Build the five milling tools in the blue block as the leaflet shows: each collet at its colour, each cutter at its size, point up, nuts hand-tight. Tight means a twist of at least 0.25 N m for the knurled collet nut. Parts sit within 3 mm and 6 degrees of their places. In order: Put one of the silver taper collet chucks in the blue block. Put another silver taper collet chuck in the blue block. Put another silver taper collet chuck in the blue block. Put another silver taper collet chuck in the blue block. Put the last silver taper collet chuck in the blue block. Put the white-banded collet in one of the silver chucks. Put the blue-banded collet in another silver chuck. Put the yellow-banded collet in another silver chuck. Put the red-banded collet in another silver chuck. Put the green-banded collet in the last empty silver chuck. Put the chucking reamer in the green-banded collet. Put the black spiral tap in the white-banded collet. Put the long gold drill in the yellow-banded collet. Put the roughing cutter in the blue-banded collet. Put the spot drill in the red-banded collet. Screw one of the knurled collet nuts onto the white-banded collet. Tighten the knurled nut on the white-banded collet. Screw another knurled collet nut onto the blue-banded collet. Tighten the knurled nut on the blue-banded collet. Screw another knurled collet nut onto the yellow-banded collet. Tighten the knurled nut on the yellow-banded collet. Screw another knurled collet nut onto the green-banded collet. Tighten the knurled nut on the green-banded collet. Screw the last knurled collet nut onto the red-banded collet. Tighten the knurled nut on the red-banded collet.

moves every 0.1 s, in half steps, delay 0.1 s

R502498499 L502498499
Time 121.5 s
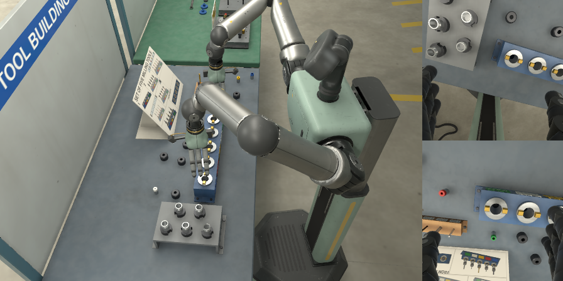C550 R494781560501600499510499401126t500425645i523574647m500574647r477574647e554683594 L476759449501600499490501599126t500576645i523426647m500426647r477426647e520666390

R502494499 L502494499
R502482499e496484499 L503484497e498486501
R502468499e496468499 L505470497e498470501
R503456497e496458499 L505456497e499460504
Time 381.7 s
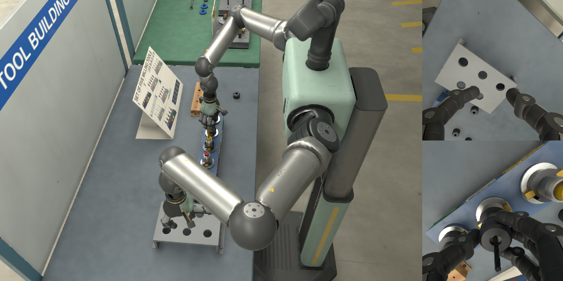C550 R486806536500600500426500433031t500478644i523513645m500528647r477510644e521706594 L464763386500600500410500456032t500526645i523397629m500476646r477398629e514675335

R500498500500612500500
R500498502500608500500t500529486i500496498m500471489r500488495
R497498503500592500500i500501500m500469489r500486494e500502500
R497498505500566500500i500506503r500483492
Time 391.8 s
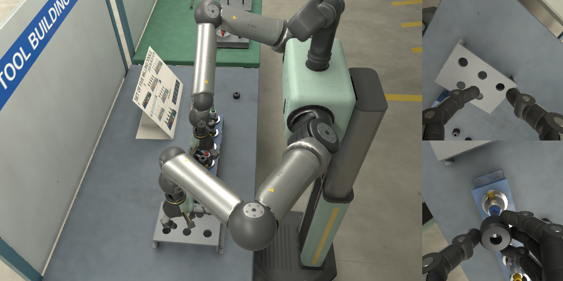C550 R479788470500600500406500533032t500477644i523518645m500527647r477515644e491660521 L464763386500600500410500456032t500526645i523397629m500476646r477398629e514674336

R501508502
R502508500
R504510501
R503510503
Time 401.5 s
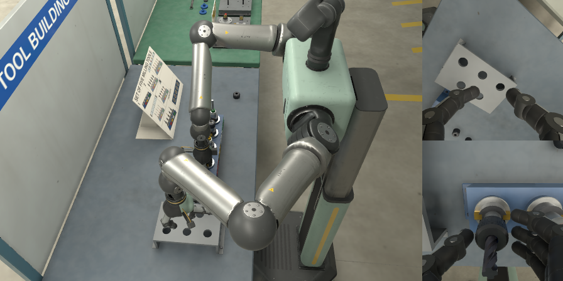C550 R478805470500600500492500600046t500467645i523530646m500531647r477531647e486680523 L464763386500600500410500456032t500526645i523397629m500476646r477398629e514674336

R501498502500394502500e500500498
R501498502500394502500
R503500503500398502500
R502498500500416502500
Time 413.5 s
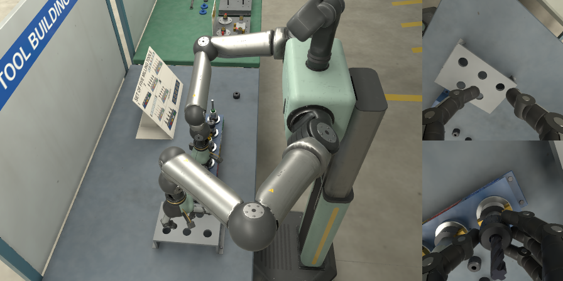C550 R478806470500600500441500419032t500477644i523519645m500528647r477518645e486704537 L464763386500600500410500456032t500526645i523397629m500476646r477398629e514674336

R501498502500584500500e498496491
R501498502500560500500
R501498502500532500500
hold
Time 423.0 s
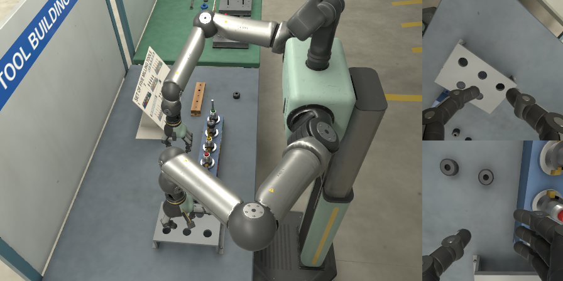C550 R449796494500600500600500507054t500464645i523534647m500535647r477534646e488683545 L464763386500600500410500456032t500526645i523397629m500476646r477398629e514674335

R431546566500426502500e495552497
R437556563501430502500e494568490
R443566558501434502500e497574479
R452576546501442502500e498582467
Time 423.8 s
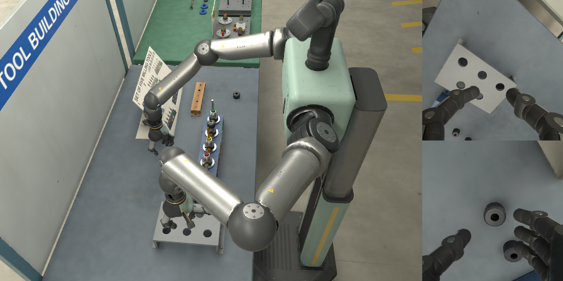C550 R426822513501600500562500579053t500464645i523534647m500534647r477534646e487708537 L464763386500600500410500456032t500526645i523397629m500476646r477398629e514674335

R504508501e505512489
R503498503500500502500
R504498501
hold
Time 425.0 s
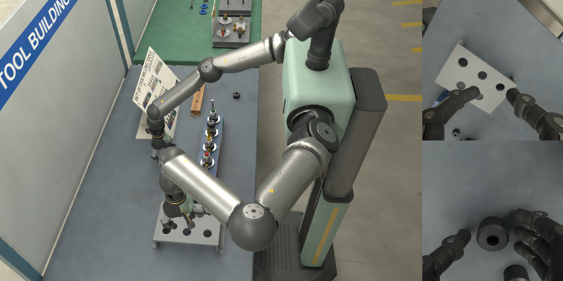C550 R427835514500600500561500579053t500464645i523534647m500534647r477534646e489722528 L464763386500600500410500456032t500526645i523397629m500476646r477398629e514674335

hold
hold
hold
R505498503
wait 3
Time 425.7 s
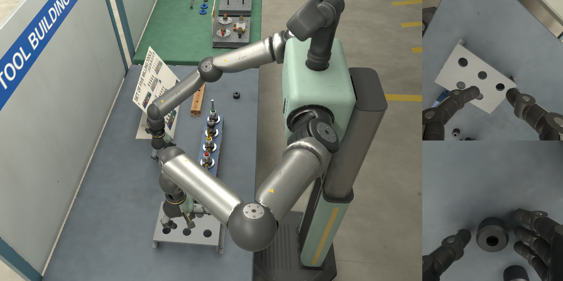C550 R427835514500600500561500579053t500464645i523534647m500534647r477534646e489722528 L464763386500600500410500456032t500526645i523397629m500476646r477398629e514674335

Rt500504500i500497500m500497500r500497500
Rt500507500i500493500m500493500r500493500
Rt500510500i500490500m500490500r500490500
Rt500512500i500489500m500488500r500489500
Rt500504499i500499500m500499500r500499500
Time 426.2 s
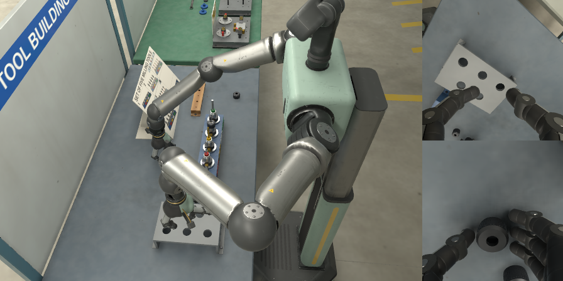C550 R427835514500600500561500579036t500472645i523525647m500526647r477525646e489722528 L464763386500600500410500456032t500526645i523397629m500476646r477398629e514674335

Rt500507498i500498499m500497499r500498499
Rt500511496i500497499m500494498r500497499
Rt500512496i500494499m500492498r500495499
R510484502500496500500t500512497i500494499m500490498r500495499
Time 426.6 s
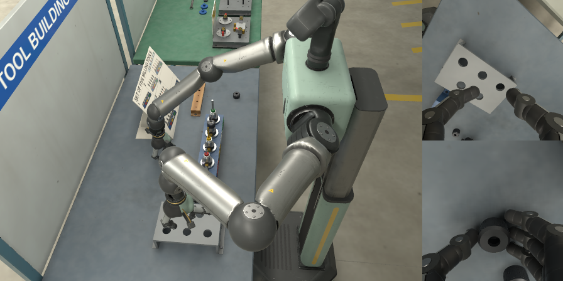C550 R427835514500600500561500579033t500476644i523521646m500527647r477522646e489722528 L464763386500600500410500456032t500526645i523397629m500476646r477398629e514674335

R514458501500490500500m500489497r500496499
R526434502500478500500m500487497
R549420502500462500500i500498499m500485496r500496499e501436589
R566416499498448500500t500510497
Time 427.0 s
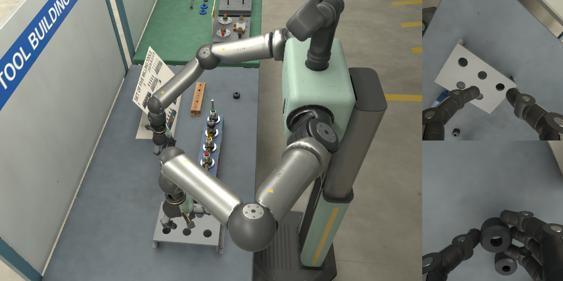C550 R431826514500600501551500586033t500478644i523518645m500528647r477519645e488714538 L463763386500600500410500456032t500526645i523397629m500476646r477398629e514674335

R574414499498438500500i500498500r500497500
R581418499500430500500
R581420499500426500500
R579422498500424500500 L502498500
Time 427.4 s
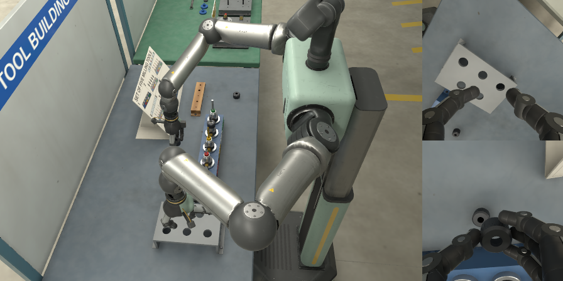C550 R447809514499600500506500600033t500477644i523516645m500528647r477518645e491698557 L464763386500600500410500456032t500526645i523397629m500476646r477398629e514674335

R578420500500422498500
R580420501500424498500m500484496
R580422501500428498500
R580424501500434498500
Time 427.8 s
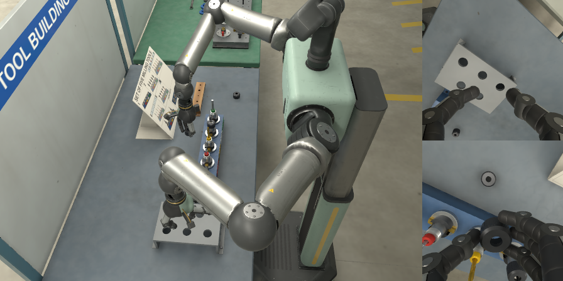C550 R464792514499600500451499587033t500477644i523516645m500528647r477518645e497683567 L464763386500600500410500456032t500526645i523397629m500476646r477398629e514674335

R582428501500442498500e532444528
R576446500499454498500e528456521
R558482500500474498500
R535504500500490498500
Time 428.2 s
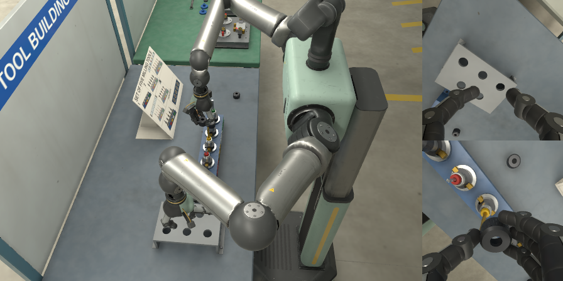C550 R481779514499600500421499561033t500477644i523516645m500528647r477518645e505671575 L464763386500600500410500456032t500526645i523397629m500476646r477398629e514674336

R514508501
hold
hold
hold
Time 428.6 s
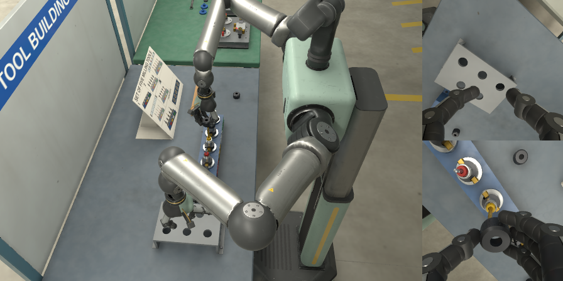C550 R482780515500600500421500561033t500477644i523516645m500528647r477518645e505671575 L463763386500600500410500456032t500526645i523397629m500476646r477398629e513674336

hold
hold
R502498500
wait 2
R502498500
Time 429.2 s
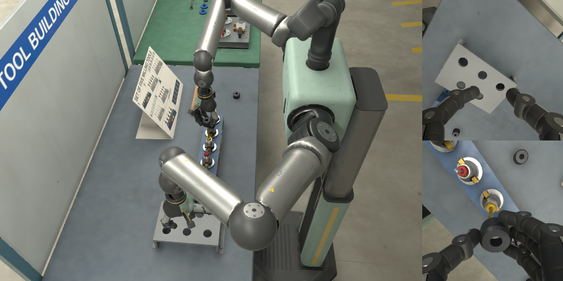C550 R482780514500600500421500561033t500477644i523516645m500528647r477518645e505671575 L464763386500600500410500456032t500526645i523397629m500476646r477398629e514674336

hold
R504500501
R507516496
R511536490
R510552492
R505558497
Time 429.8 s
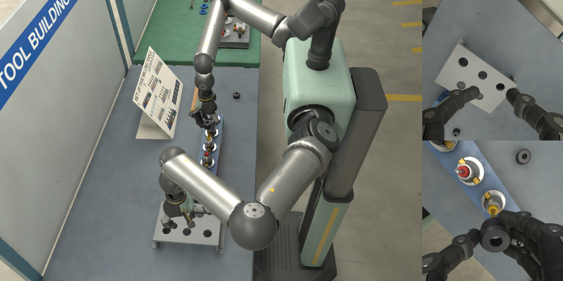C550 R483784513500600500421500561033t500477644i523516645m500528647r477518645e503674573 L464763386500600500410500456032t500526645i523397629m500476646r477398629e514674336

R502552500
R503544503
R503526503
Rt500509498r500497499
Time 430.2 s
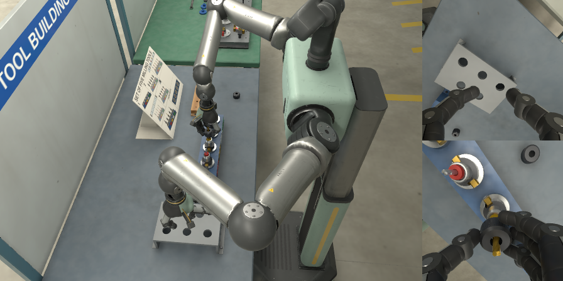C550 R484796513501600500420500561033t500477644i523516645m500528647r477518645e500682572 L464763386500600500410500456032t500526645i523397629m500476646r477398629e514674336

hold
hold
R502510500
R501522502t500511497i500499500m500484496
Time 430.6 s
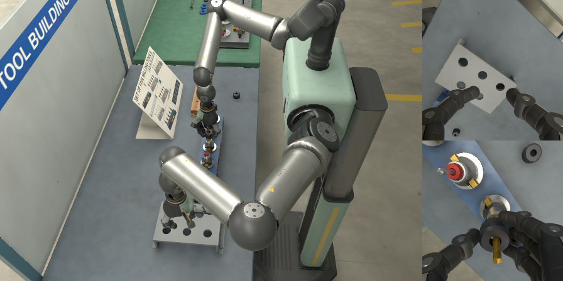C550 R484797513500600500420500561033t500476645i523516645m500527647r477517645e500683572 L464763386500600500410500456032t500526645i523397629m500476646r477398629e514674335

R501526502
R501522502500500502500
R502518500
R504514501500504500500
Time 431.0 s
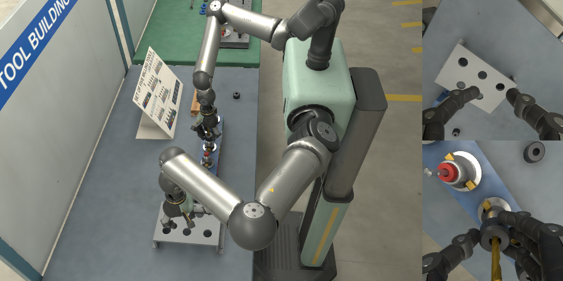C550 R483802513500600500420500561033t500477645i523515645m500527647r477517645e499686571 L464763386500600500410500456032t500526645i523397629m500476646r477398629e514674336

R504506501500522500500
R504502501500546500500e499506498
R503502503500574500500
R505502503499596498500
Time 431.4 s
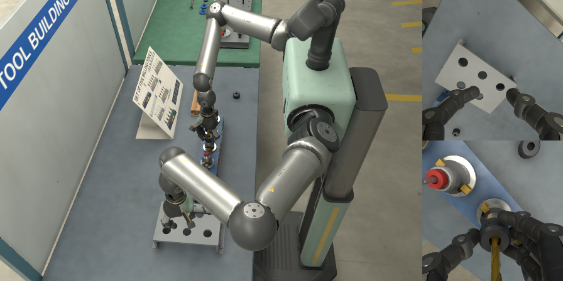C550 R483804513499600500432499573033t500477645i523515645m500527647r477517645e498688571 L464763386500600500410500456032t500526645i523397629m500476646r477398629e514674335

R505502503499606498500
R505502503499610498500
R508502502498608500500e504518507
R508502502498610500500
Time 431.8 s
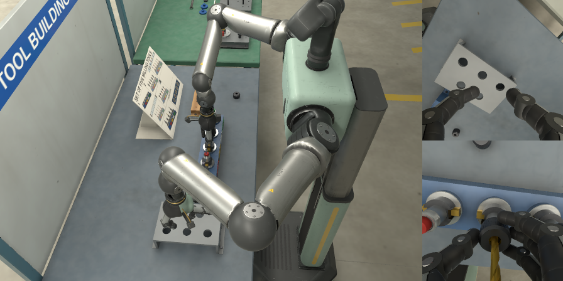C550 R483804513500600500509500600033t500477645i523515645m500527647r477517645e500693573 L464763386500600500410500456032t500526645i523397629m500476646r477398629e514674335

R508502502499610498500
R508502502499608498500
R508502500499608498500
R508502500499610498500e503518503
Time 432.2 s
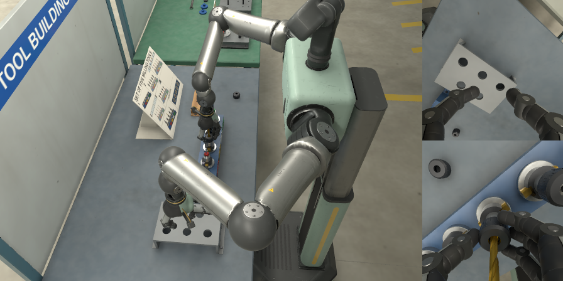C550 R483804513499600500578500562033t500476645i523515645m500527647r477516645e502697575 L464763386500600500410500456032t500526645i523397629m500476646r477398629e514674335

R508502500499610498500e503516503
R506502499500608500500e503520503
R507502498500608500500
R507502498499608498500
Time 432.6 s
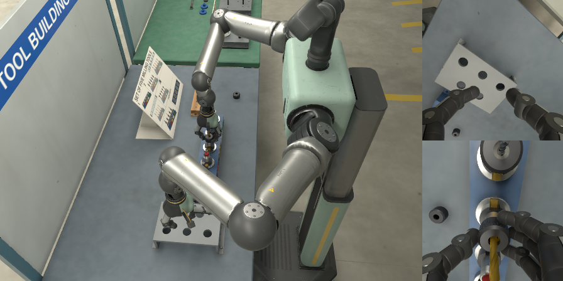C550 R483804513499600500600501497033t500476645i523515645m500526647r477516645e502700576 L464763386500600500410500456032t500526645i523397629m500476646r477398629e514674335

R506502499499608498500e503514503
R504502499498608500500
R505502497498610500500
R505502497498608500500e500508498
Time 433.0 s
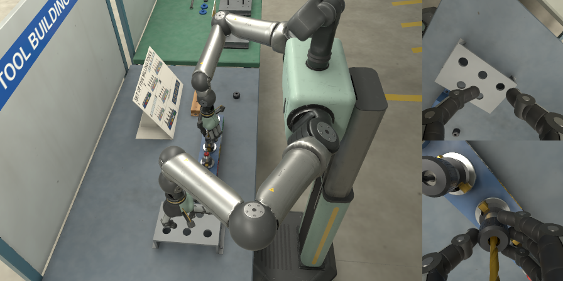C550 R483804513499600500559500420033t500476645i523515645m500526647r477516645e504704578 L464763386500600500410500456032t500526645i523397629m500476646r477398629e514674335

R503502497499608498500e494494492
R502502499499608498500
R502502499498608500500
R502502499500610500500e497498497
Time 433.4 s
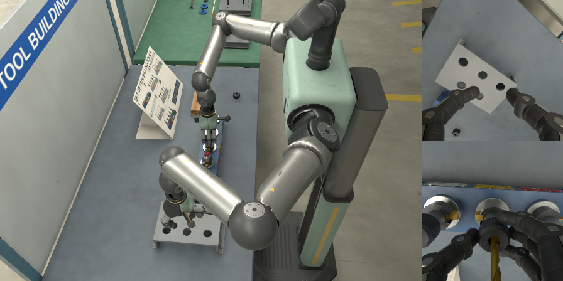C550 R484804513500600500494500400033t500476645i523515645m500526647r477516645e504704577 L464763386500600500410500456032t500526645i523397629m500476646r477398629e513674336

R502502499500610500500e492490492
R500502498498608500500
R500502500498608500500e503510503
R501502502498606500500
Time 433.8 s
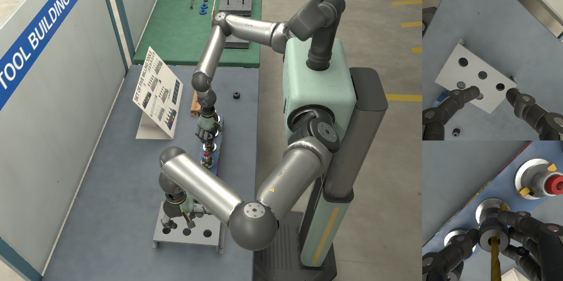C550 R484804513500600500424500435033t500476645i523515645m500526647r477516645e504704577 L464763386500600500410500456032t500526645i523397629m500476646r477398629e513674336

R501502502500586500500
R501502502500562500500
R501500502500534500500
R501502502500514500500
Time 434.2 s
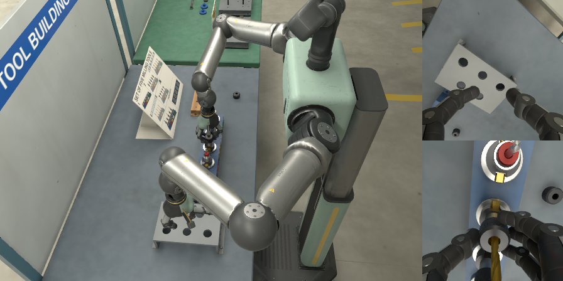C550 R484804513500600500400500496033t500476645i523515645m500526647r477516645e505707578 L464763386500600500410500456032t500526645i523397629m500476646r477398629e514674336

hold
hold
R501498502
hold
hold
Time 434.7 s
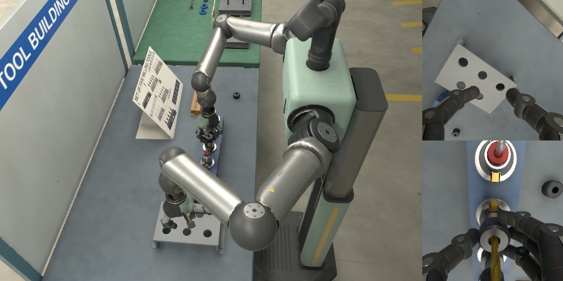C550 R484804513500600500400500498033t500476645i523515645m500526647r477516645e505707578 L464763386500600500410500456032t500526645i523397629m500476646r477398629e513674336

hold
R502498500
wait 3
Rt500511497m500486496
R501502502t500505499m500493498
R503502505500496500500t500499500m500500501
R503502505500482500500i500501500m500501500r500501500
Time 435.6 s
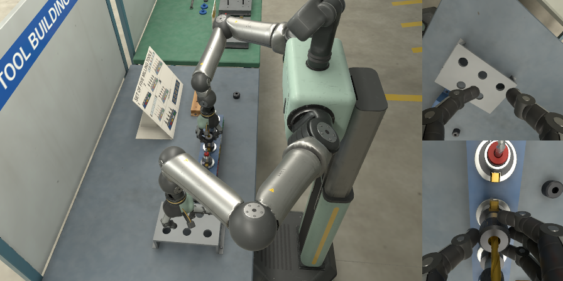C550 R484804512500600500400500498033t500476645i523515645m500526647r477516645e504707578 L464763386500600500410500456032t500526645i523397629m500476646r477398629e514674336

R501502504500464500500t500499500
R501502502500438500500t500499500i500502500m500500499r500502500
R502500500500416500500t500499500i500503500m500501500r500503500
R502498500500400502500t500495500i500507501m500505500r500507501e493482494
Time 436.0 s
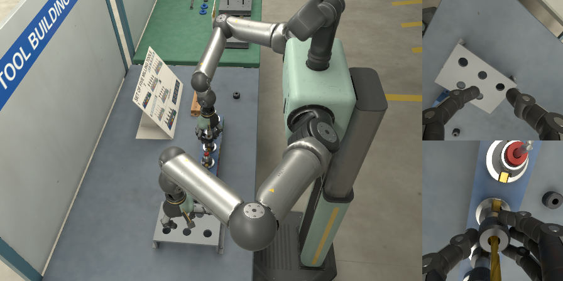C550 R484805513500600500407500464037t500474645i523516645m500528647r477517645e504706578 L464763386500600500410500456032t500526645i523397629m500476646r477398629e514674336

R502498500500392502500t500491499i500513501m500508499r500512501
R502498499500390500500t500493499i500512501m500505499r500511501
R502498500502390500500t500497500m500501500r500508501
R502498500500388502500m500498500e492478492
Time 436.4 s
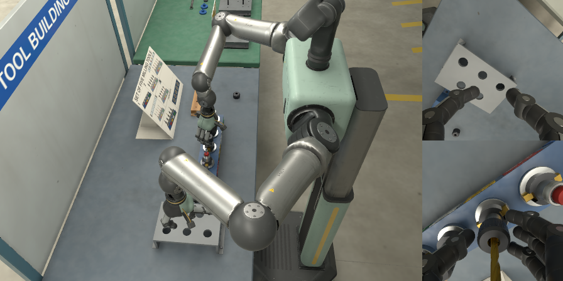C550 R484805513500600500452500412049t500468645i523526646m500534647r477526646e503703577 L464763386500600500410500456032t500526645i523397629m500476646r477398629e514674336

R504500501500388502500i500502501m500497500r500502501
R502498500500390502500
R502498500502388500500r500501500
R502498500502388500500
